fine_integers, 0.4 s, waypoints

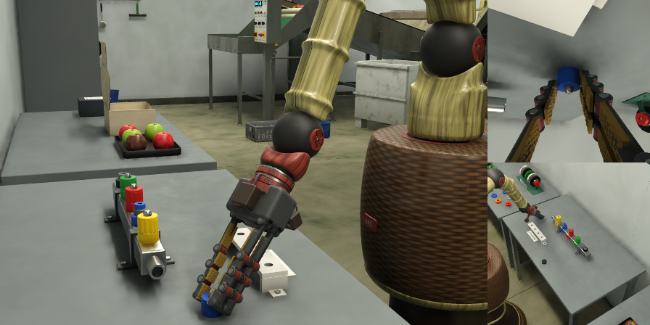R 622 338 851, 57 32 -76, -49 87 1, 33. Camera 788 1126 1242, -25 -94 -23, -97 26 0
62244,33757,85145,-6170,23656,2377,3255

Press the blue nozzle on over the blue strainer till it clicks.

62993,31341,93994,-5699,23722,2198,2200
